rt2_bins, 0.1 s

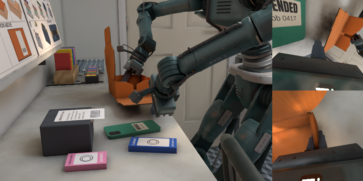R 485 -116 21, 59 12 -80, 3 -99 -12, 9. L 422 230 26, 3 -72 -70, 3 -70 72, 0. Base. Camera 612 1005 302, -17 -95 -26, -98 18 -3

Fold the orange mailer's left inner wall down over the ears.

0 128 128 128 128 128 128 255 128 126 128 128 128 128 225 128 128 128
